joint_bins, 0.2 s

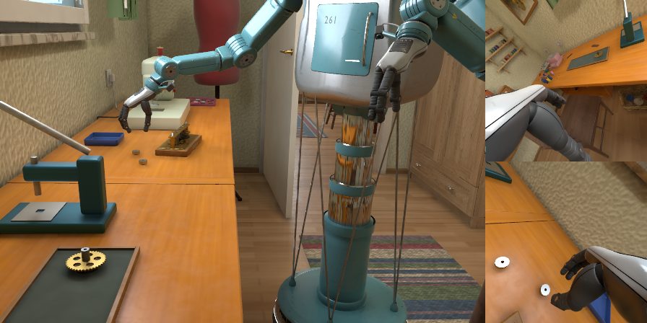R joints 13 40 -2 70 27 -48 21, 475 -537 91, 0 -1 -100, 90 -44 0, 39, tips 15 20 125, 24 73 125, 6 74 126. L joints 7 39 -4 132 24 -94 36, 407 319 269, 0 0 -100, -98 -19 0, 96, tips 15 12 123, 21 -106 124, 4 -106 125. Torso joints 423. Base. Camera 1175 748 413, -65 -70 -29, -74 67 2

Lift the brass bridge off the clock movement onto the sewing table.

96 132 147 172 113 107 160 99 128 129 128 128 127 128 128 127 128 128 128 128 128 128 128 128 255 128 128 128 128 128 128 128 128 128 128 128 128 128
